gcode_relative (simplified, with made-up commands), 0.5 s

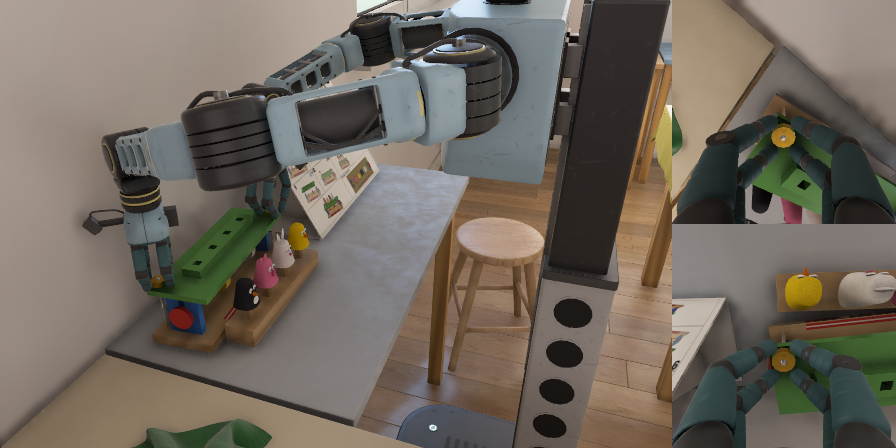R 482 2 122, 0 0 -100, 2 100 0, 12, tips 18 -15 130, 19 14 131, -19 14 131, -19 -14 131. L 541 293 123, 0 0 -100, 61 -79 0, 13, tips 18 15 131, 19 -14 131, -19 -14 131, -19 14 131. Base. Camera -39 902 631, 34 -81 -47, -93 -37 -3

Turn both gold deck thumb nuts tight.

T1 G91 G1 X0.5 Y-0.3 Z0.4 A0.0 B0.1 C16.5 S14.3
T2 G91 G1 X-0.1 Y0.6 Z0.0 A-0.1 B0.1 C16.9 S14.7
